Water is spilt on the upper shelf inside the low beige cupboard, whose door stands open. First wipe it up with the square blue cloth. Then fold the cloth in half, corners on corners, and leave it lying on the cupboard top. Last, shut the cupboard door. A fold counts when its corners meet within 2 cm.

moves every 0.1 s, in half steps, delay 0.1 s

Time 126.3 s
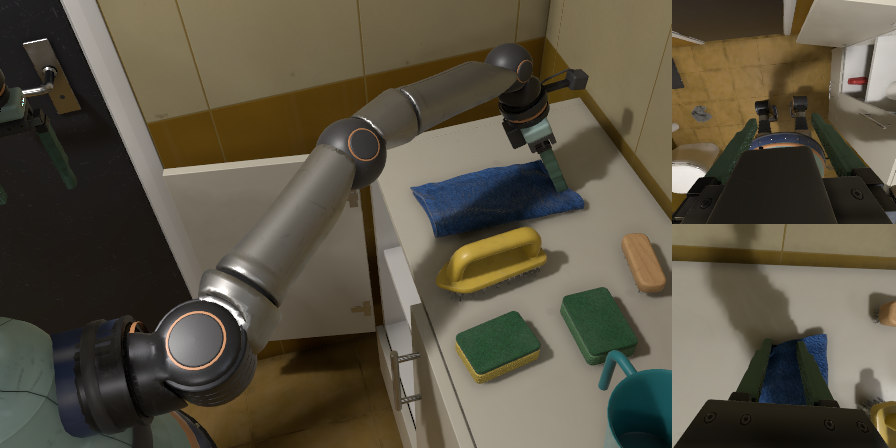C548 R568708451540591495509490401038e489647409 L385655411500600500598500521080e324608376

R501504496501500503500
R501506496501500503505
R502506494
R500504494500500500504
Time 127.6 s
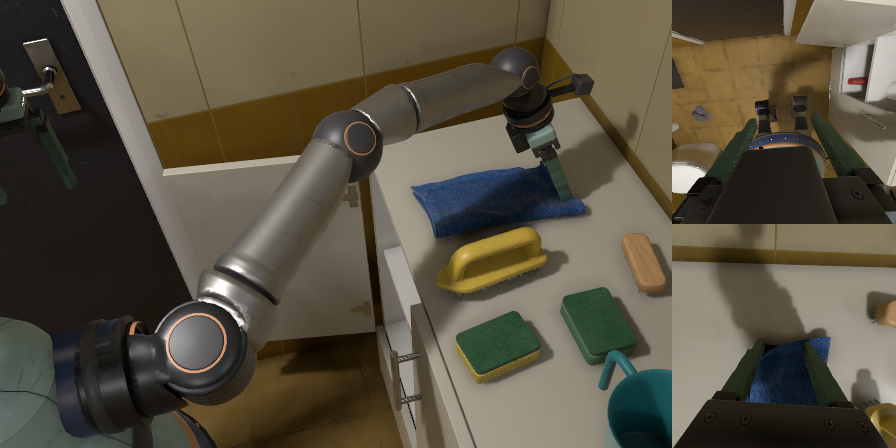C548 R569708449539592497510492401055e488644409 L385655411500600500598500521080e324608376

R500504494
R501506496499500502504
hold
R500506496499500502504
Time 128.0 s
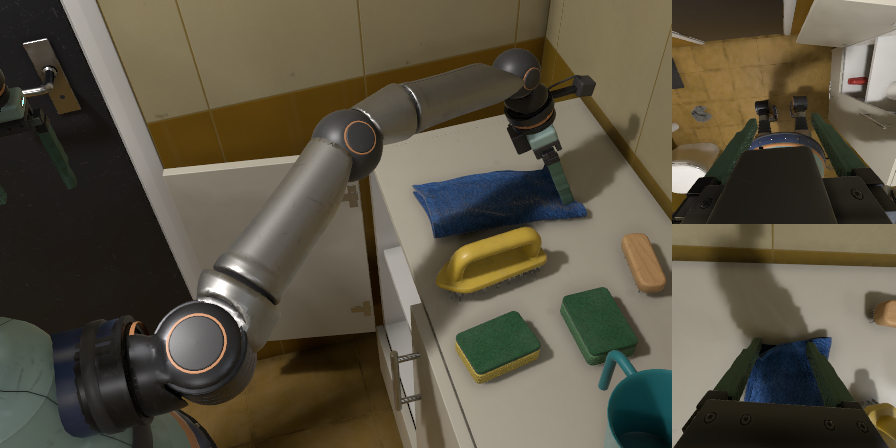C548 R569708448538593497510492401066e489644409 L385655411500600500598500521080e324608376

R500504494
R500506496499502502503
R500504494
hold
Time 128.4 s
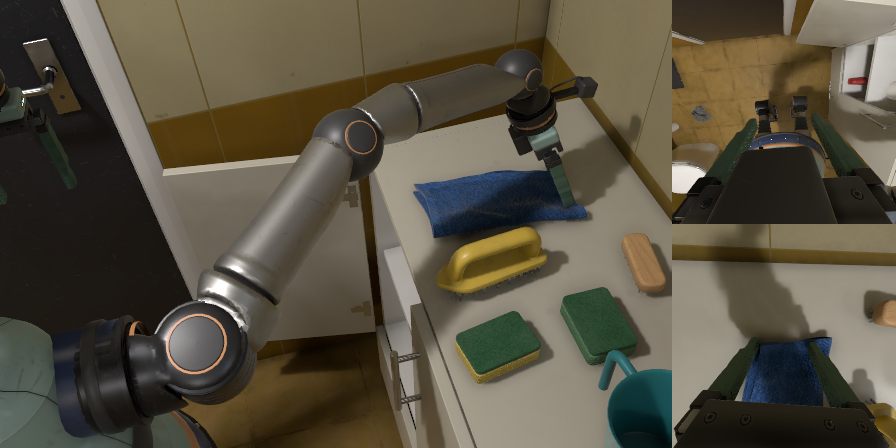C548 R569708447537593497509493401073e489643409 L385655411500600500598500521080e324608376

R501504496
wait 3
R501502498
R501500498
R499494502500500500500
R498484506
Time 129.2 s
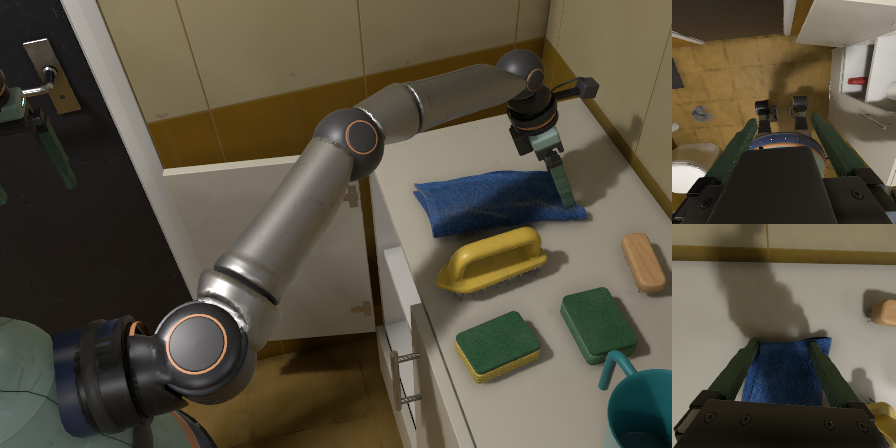C548 R569708447537593496509493401073e489643408 L385655411500600500598500521080e324608376

R495472507
R491462505
R481454503500498504500
R472450500503496510503
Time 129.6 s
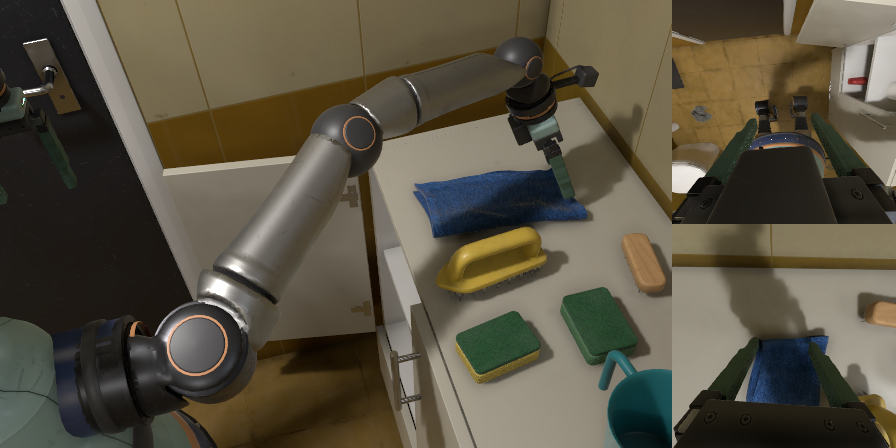C548 R568702448537593497509493401073e488640408 L385655411500600500598500521080e324608376

R456446497503496519500
R441444496505494526503
R432442497508492529500e497442475
R433444495507492531500
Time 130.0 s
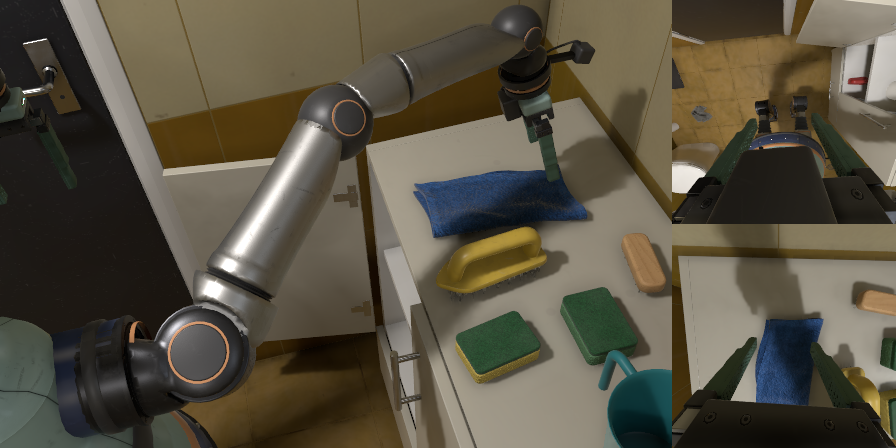C548 R558690447524597500513497401079e486631406 L385655411500600500598501521080e324608376

R448454496505494526500
R466470499502496516500
R481486499501498509500
hold
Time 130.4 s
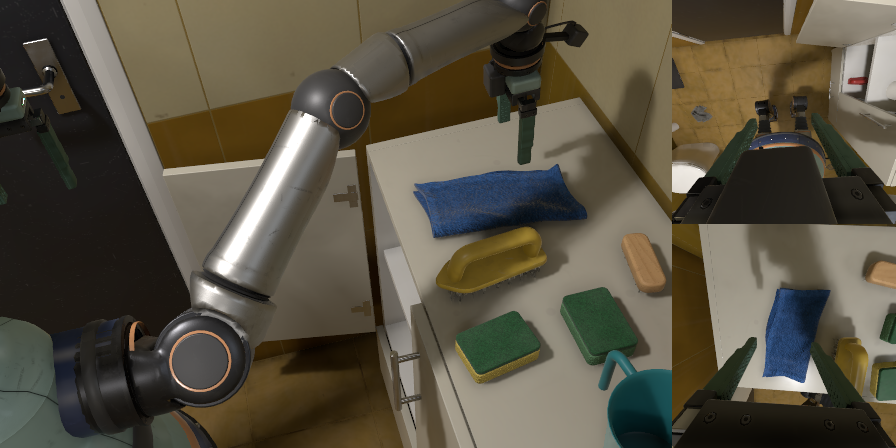C548 R547680446506600505517504402079e486623401 L385655411500600500598501521080e324608376

hold
hold
hold
R506508500501498496493
R514516501501498492477
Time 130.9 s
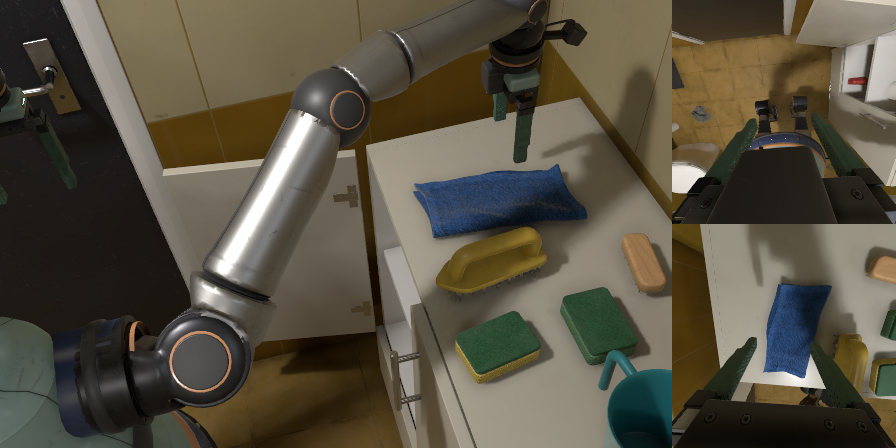C548 R546680446505600505518504402079e486623401 L385655411500600500598500521080e324608376

R525524503501498487500
R530530506501498486474
R530534506501498486500
R530534506502498484476
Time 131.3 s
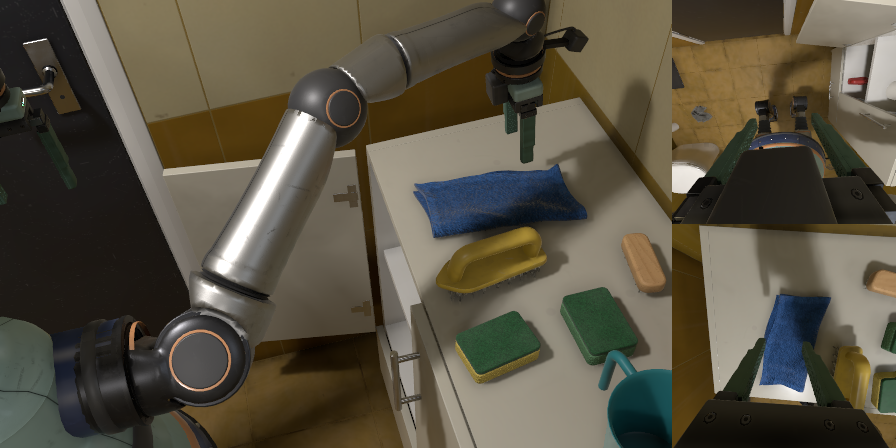C548 R551685447513599506520504402049e485624402 L385655411500600500598500521080e324608376

R533534504500498483500
R533532504500496483478
R533534504502496484500
R530532506502498484484
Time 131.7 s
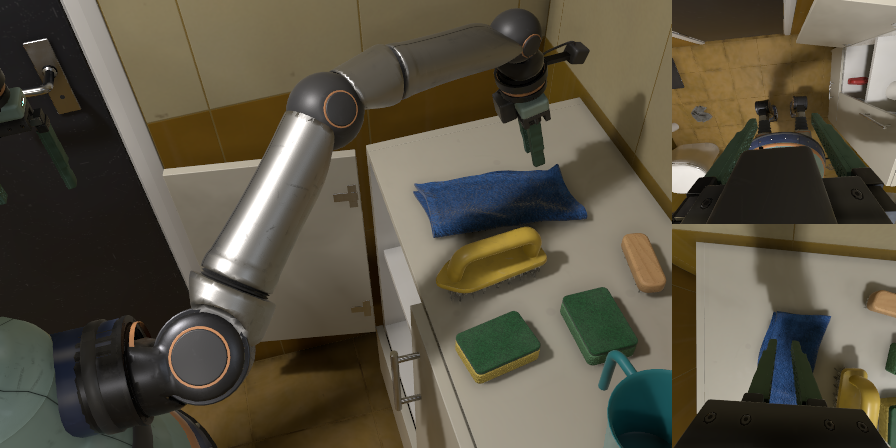C548 R558692448525597507523502403016e484627405 L385655411500600500598500521080e324608376

R527532507501498486500
R525532508502498490500
R522534509
R516532513
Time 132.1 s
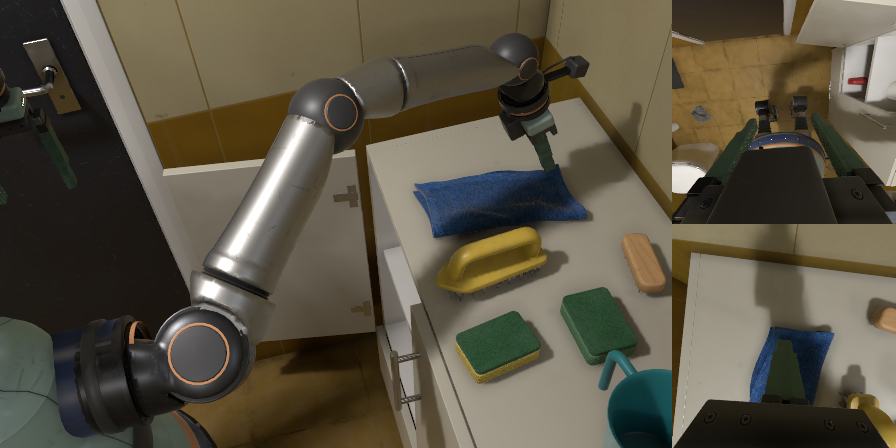C548 R564699450534594509525501403000e484631407 L385655411500600500598500521080e324608376

R514528514
R514522514
R515518517
R515514517
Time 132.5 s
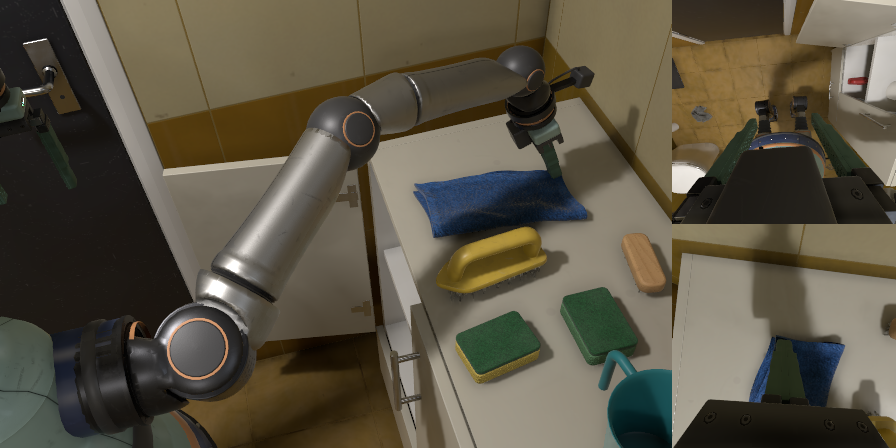C548 R567706452534593509525501403000e488638407 L385655411500600500598500521080e324608376

R512508513
R509506510
R506504507
R505502504
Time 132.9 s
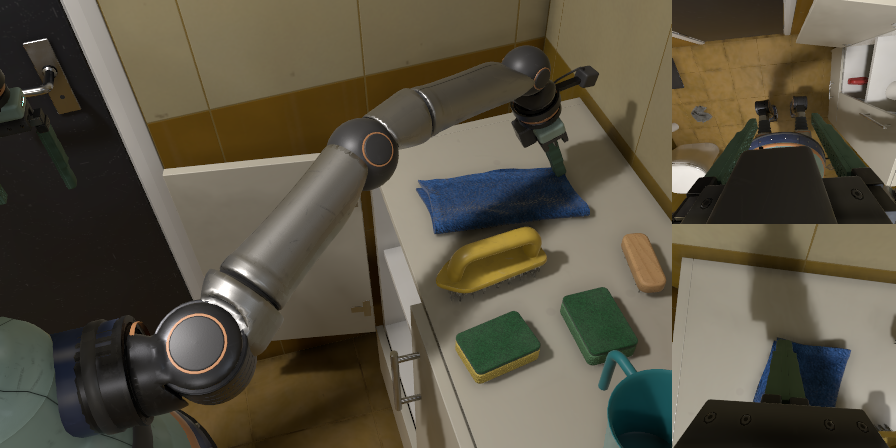C548 R570708455534593509525501403000e493646406 L385655411500600500598500521080e324608376

R503498503
R503490503
R501478503
R497466501
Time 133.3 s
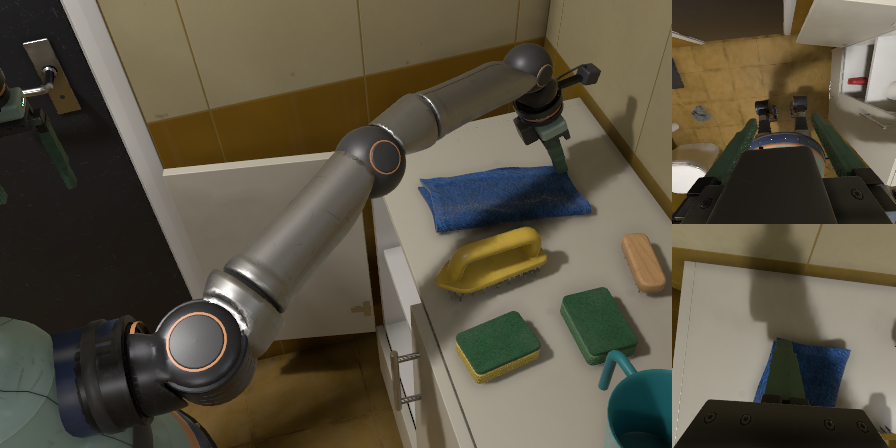C548 R570707456534593510525501403000e495648405 L385655411500600500598500521080e324608376

R484452496499502504500
R470444490499504508500
R450442480500508517500
R433442473499512525500
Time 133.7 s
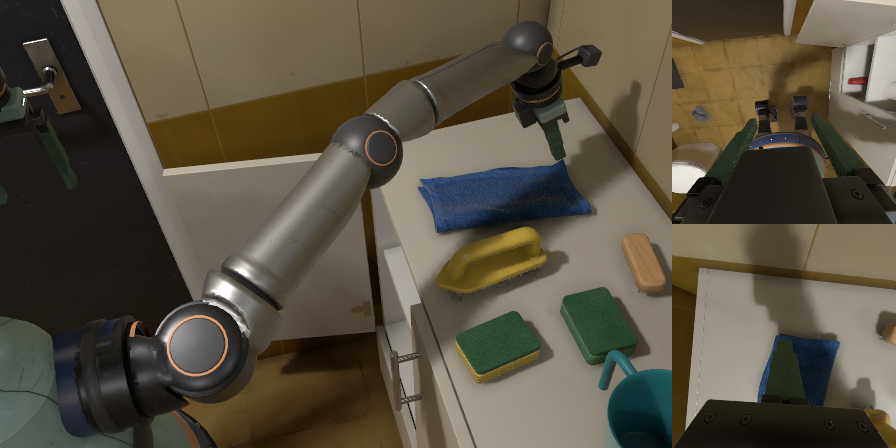C548 R567697455532594509523501403000e493641405 L385655411500600500598501521080e324608376

R426442469499514530500e478436485
R426444469499514530500e481438482
R438454473499512525500e485454483
R455468482498510516500
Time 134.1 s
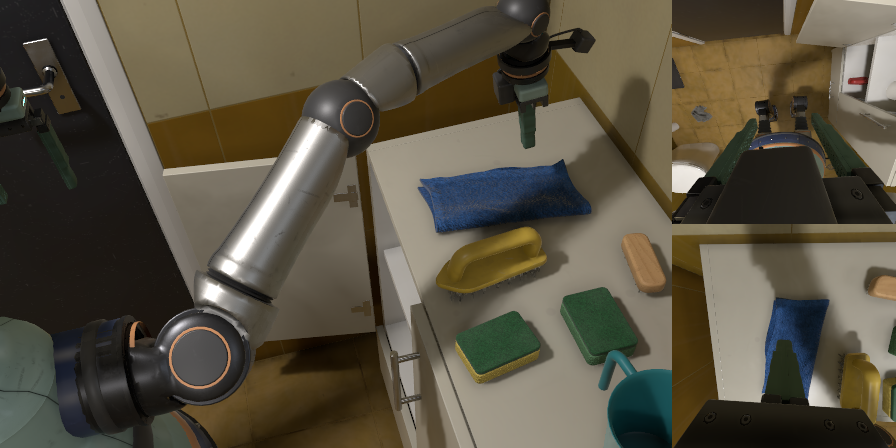C548 R552684449513599507512505401000e487626402 L385655411500600500598501521080e324608376

R478484491498506510500
hold
hold
hold
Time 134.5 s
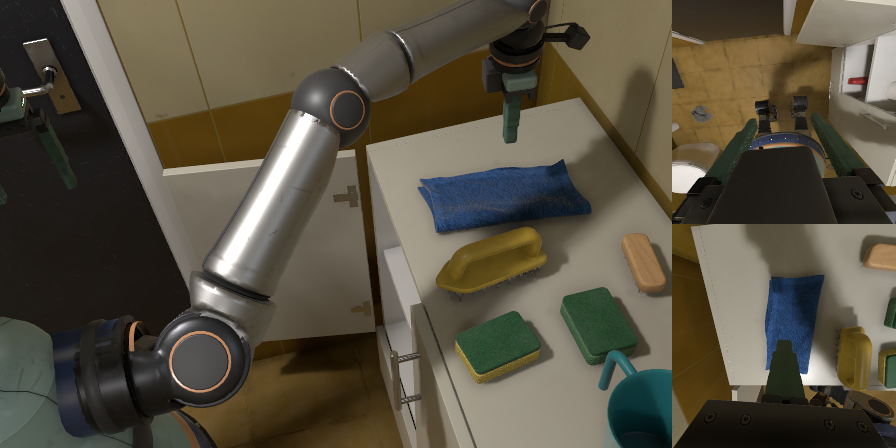C548 R546680446505600505507505400000e486623401 L385655411500600500598500521080e324608376

R514512503500500494510
R532526506499500487515
R550540509497502480500
R562548512498502473515
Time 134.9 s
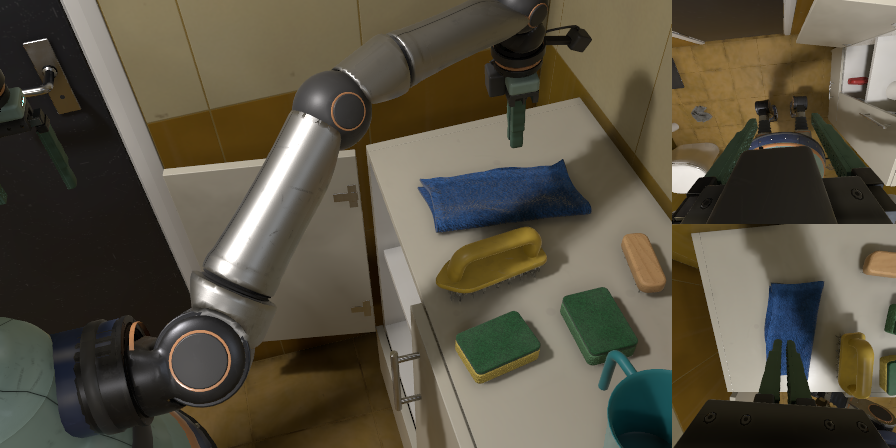C548 R549683447510599505508504400011e486625402 L385655411500600500598500521080e324608376

R568552512497502469500
R570552513497504469510
R566552513496504473500
R555548513497502475500
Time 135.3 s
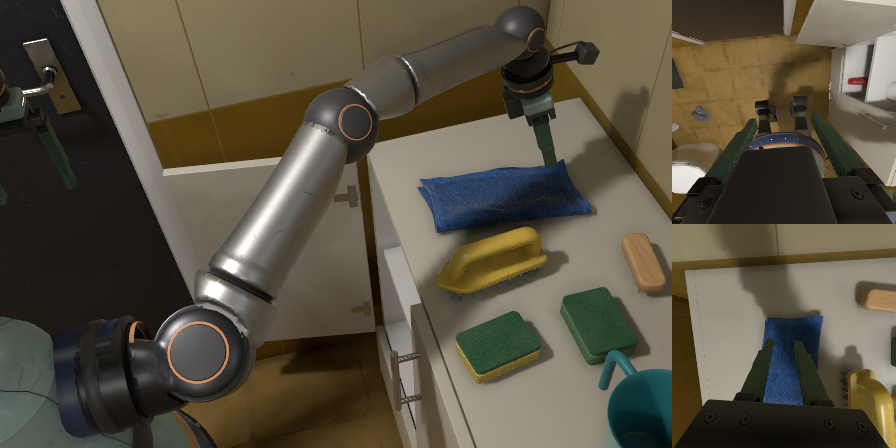C548 R564694450531595502506500400034e488635406 L385655411500600500598500521080e324608376

R539544509500500483500
R520538508501500492500
R509532504500500496500
R503526503
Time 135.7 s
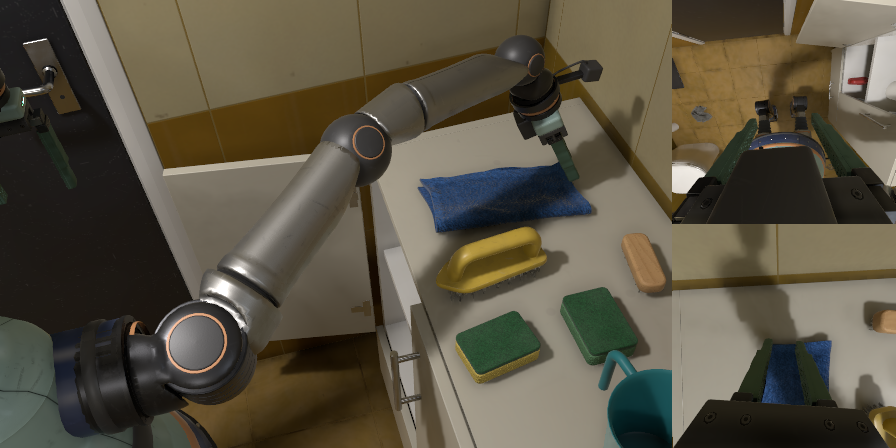C548 R573704452543590501505498400034e491645407 L385655411500600500598500521080e324608376

R499518502503500499500
R501512503
R499506502
hold
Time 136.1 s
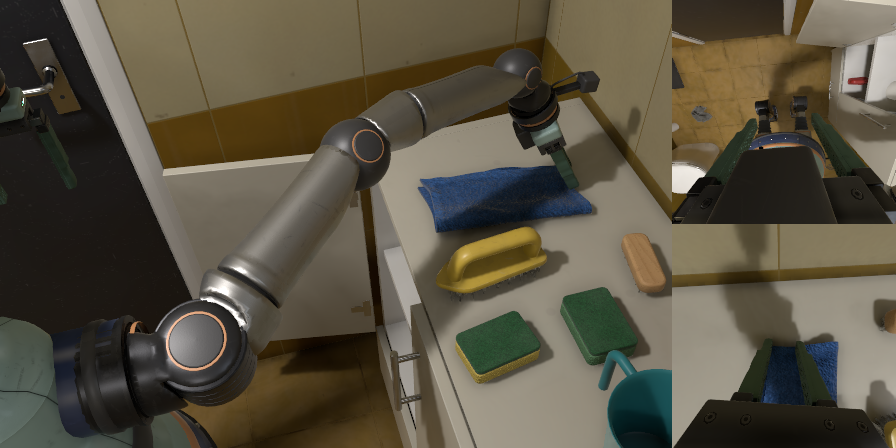C548 R573708452544590501505499400034e491647408 L385655411500600500598500521080e324608376

hold
R501504498499498502497
R499504497499496502504
R500504496499496502500
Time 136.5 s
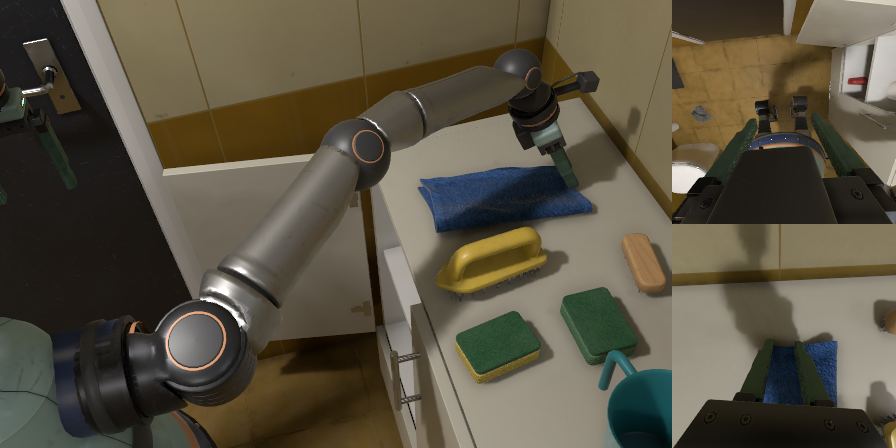C548 R573708452544590502506499400028e491647408 L385655411500600500598500521080e324608376

R500504496497496501497
R500504496497496501500
R500504496
R500504496499498502500
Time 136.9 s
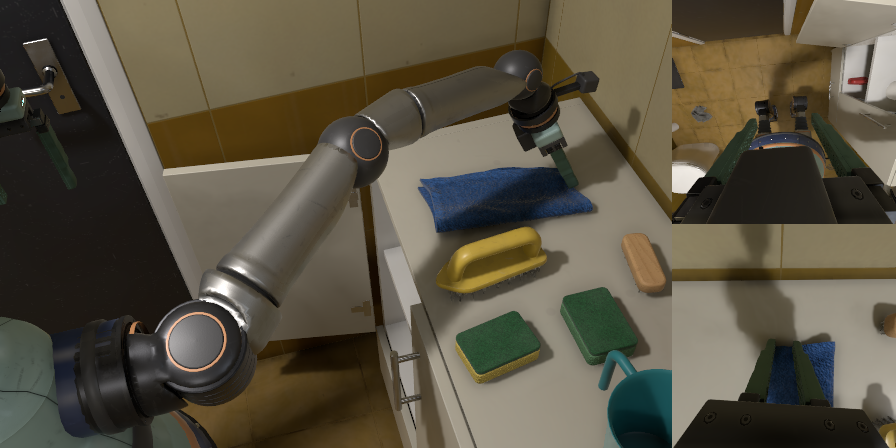C548 R573708452544590502509498400025e490646408 L385655411500600500598500521080e324608376

hold
hold
R501504498500502500503
R501504498500504500508
R502504501500506500500
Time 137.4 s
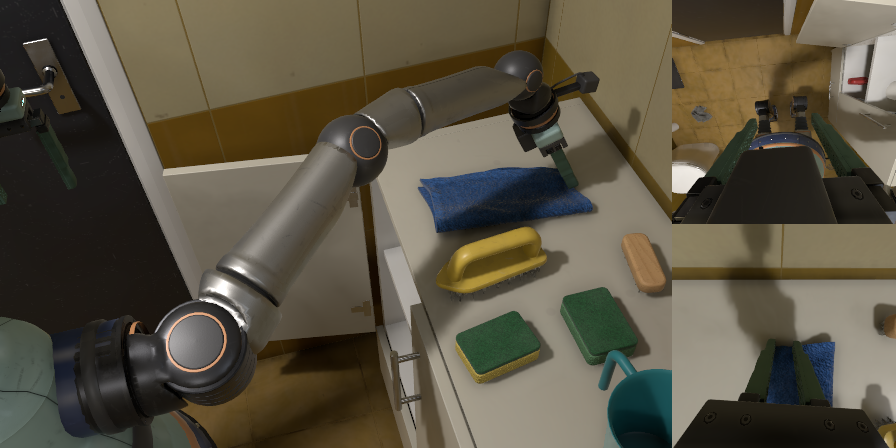C548 R573708452544590502510498401025e490645408 L385655411500600500598500521080e324608376

R501504503500506500500
R501502503500506500500
R501502503
R502496501
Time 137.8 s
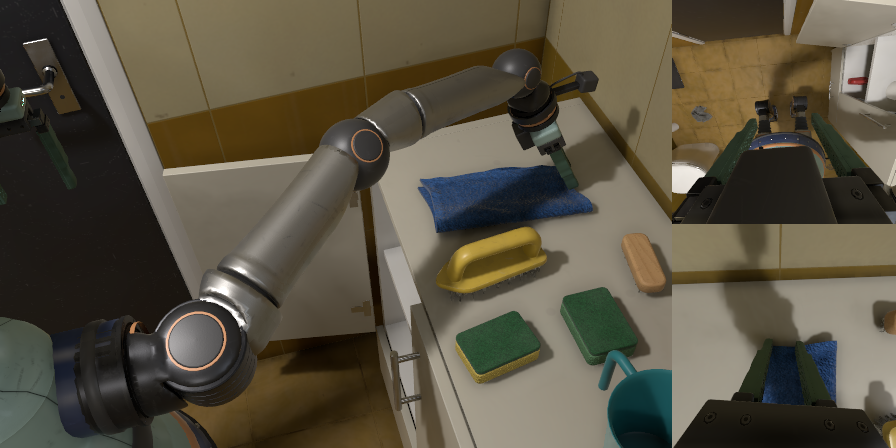C548 R573708452544590501506498400033e490647408 L385655411500600500598500521080e324608376

R500486500502500501503
R498470499501500503500
R492456499500500504500
R478450496501504509500
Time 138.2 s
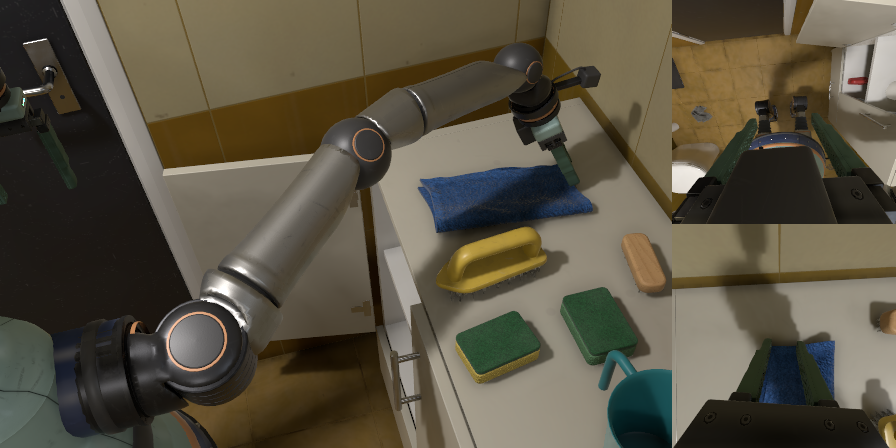C548 R573706452544590501505499400036e491646408 L385655411500600500598500521080e324608376

R461448495505506515497
R444446495508510523500
R435450491508512529500e487446484
R430450492507514531500e491448479
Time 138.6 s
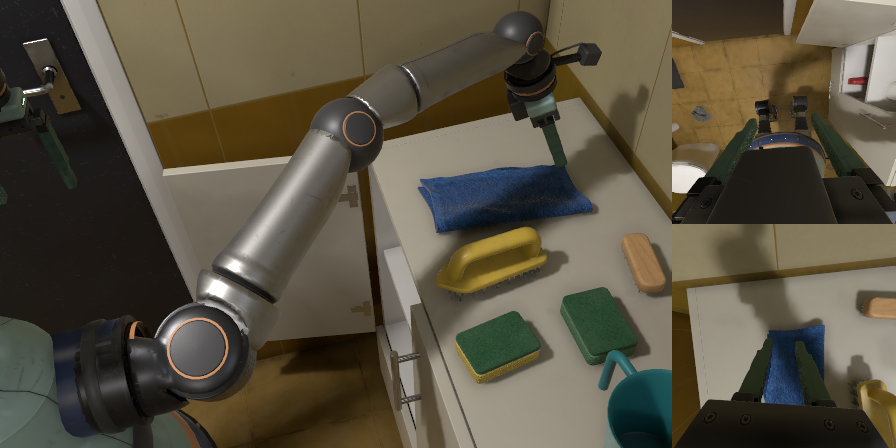C548 R565693451533594503501503400033e488636406 L385655411500600500598500521080e324608376

R429450493509514532497
R438456493509512527500
R453466494505508519500
R474482496502504512500
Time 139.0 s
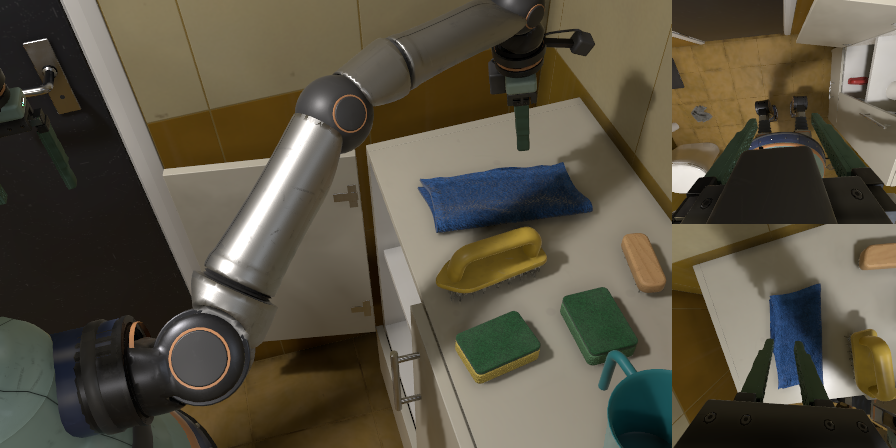C548 R552683450514599507491508401030e486625402 L385655411500600500598501521080e324608376

hold
hold
hold
R485502505502506501500 L493500497
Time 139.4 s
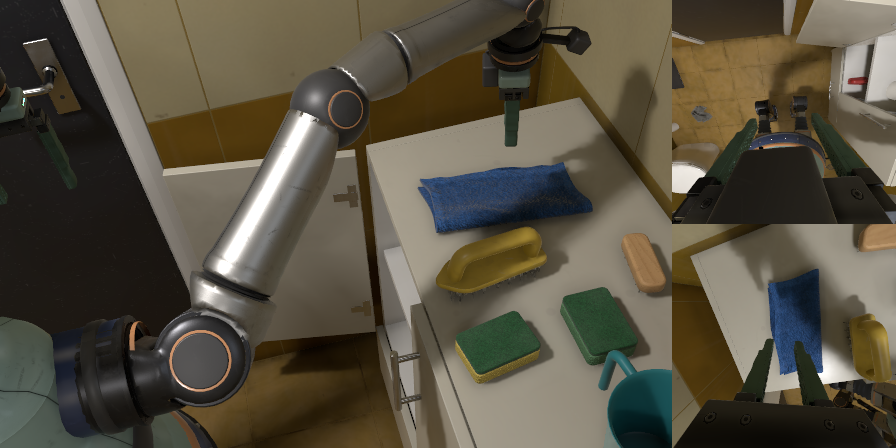C548 R547680449507599508487509401030e485623401 L385655411500600500598501521080e324608376

R470504510501514503496 L484500496
R448502518500522504500 L473500493
R429506526500530504497 L462500487
R417508530502534507500 L455500484
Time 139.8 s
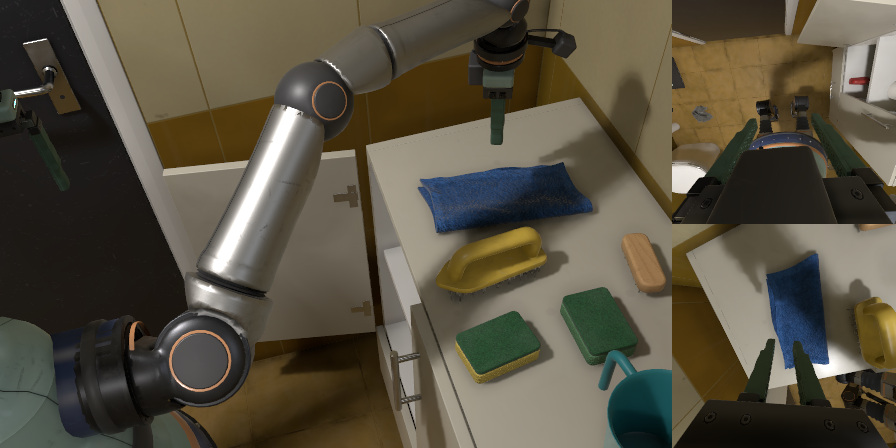C548 R542680450507599508480509402026e480621403 L382655410500600500598500521080e321608375

R413508530502536507497 L448500484e454498480
R413510530502536507500 L450500485
R413508530502536507497 L450500485
R413508530502538507500 L451500487
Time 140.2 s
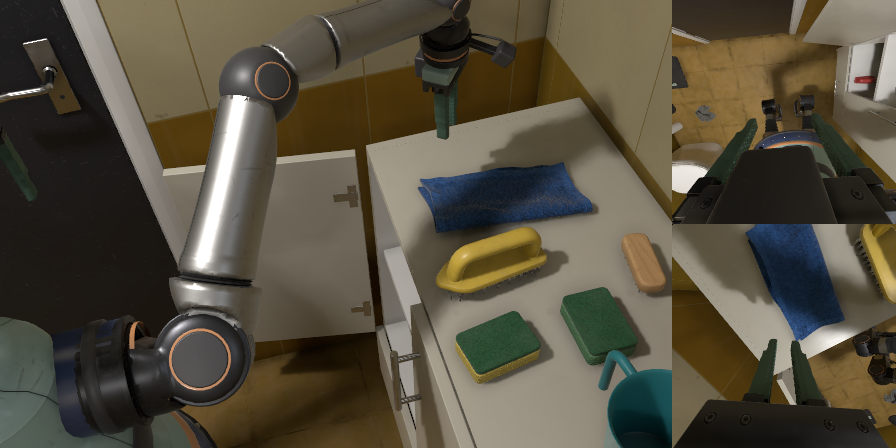C548 R522683458504600508452509413020e465618407 L371655406500600500598500521080e311608371

R415508531502536507497e442496505 L458500487
R412510532502536507500 L470500490
R415508531502536507497 L481498493
R413508530501538509500
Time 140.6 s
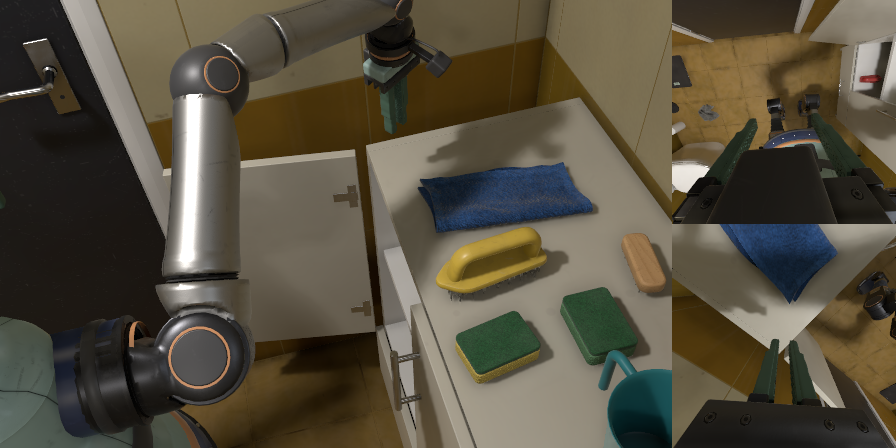C548 R502684464502600509429508430014e451617409 L362656403500600500598500521080e302609367

R415508529501536509500 L498500499
R415508531502536507500
R412508532502536507496
R413510530503536508500
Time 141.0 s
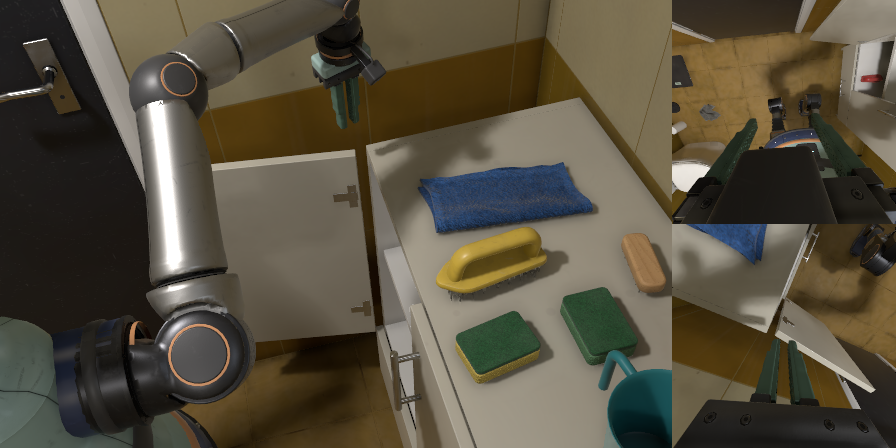C548 R483686471500599510412504453011e438620410 L361655403500600500598500521080e301609367

R412510532503538508500e457512496
R415508531502538507500
R417510531502536507495
R423522532502528505500
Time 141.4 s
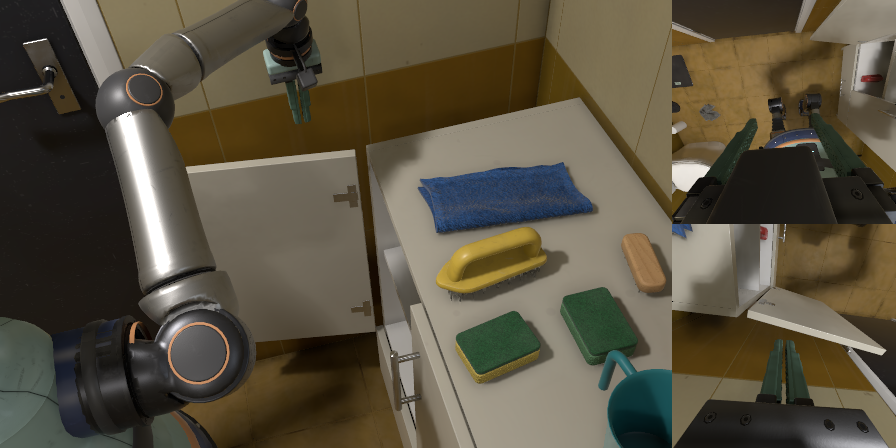C548 R466688477498599513403501476004e428624410 L361656403500600499598500521080e302610367

R430536535500522504500
R444554534
R458566529499504502500
R473570519
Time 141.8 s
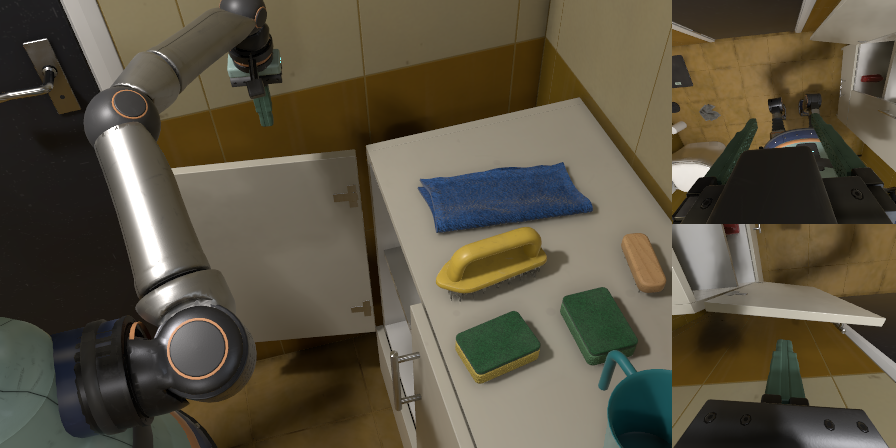C548 R449696485498599514400498495000e422631411 L361655403500600500598500521080e302609367

R487572512
R494570504502500501500
R498566499e498522506
R501546498
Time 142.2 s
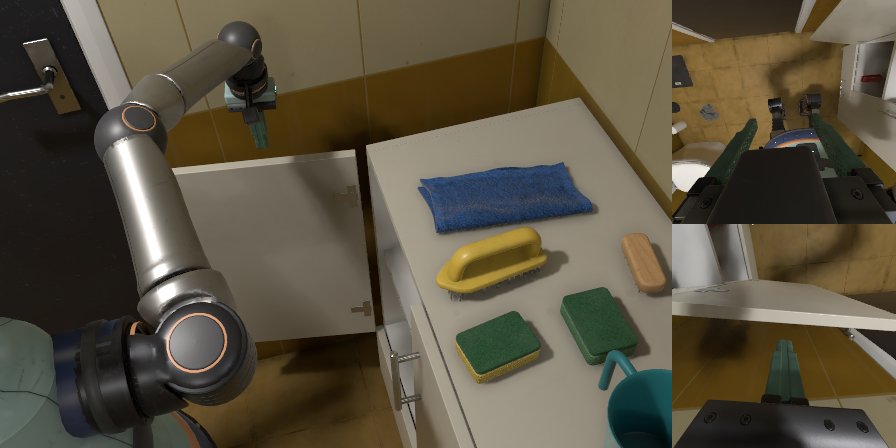C548 R444712488497599514400497496000e421640414 L361655403500600500598500521080e302609367

R503528499
R500514500
hold
hold
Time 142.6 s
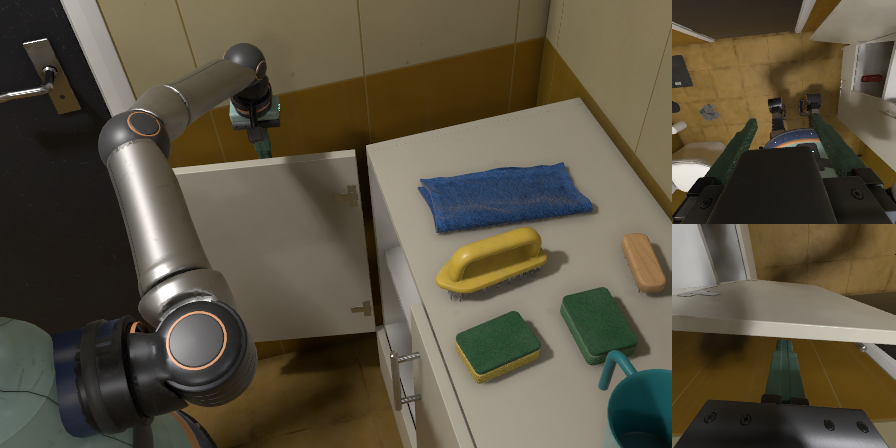C548 R444720488497599514400497496000e422642415 L361655403500600500598500521080e302609367

hold
R502500490
R501500475498500499500
R500500457
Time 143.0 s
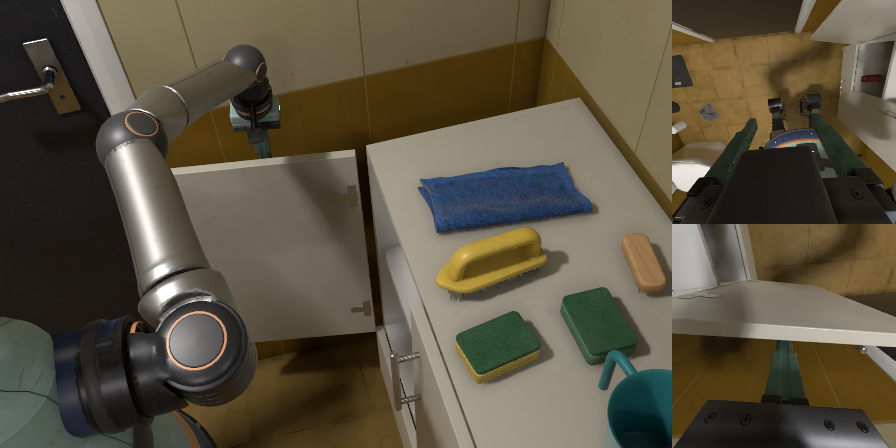C548 R445720486497599514400497496000e421642415 L361655403500600499598500521080e302609367

R501500442496500499500
R505500429494500498500
R505500427494500498500
R510500433494500498500e482466476
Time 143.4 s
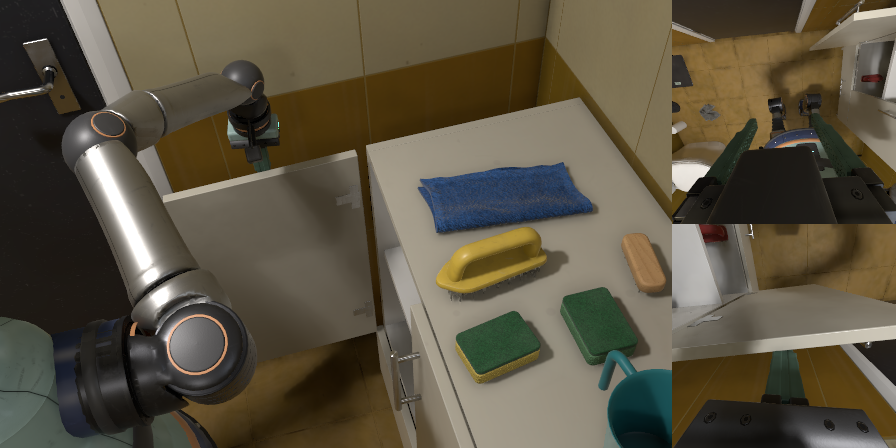C548 R445720473498599511400498496000e413637409 L361655403500600499598500521080e302609367

R516502433494500500500e497456480
R522500433494500500500e510450480
R523500436494500500500e520448482
R526500439494500500500e521454485
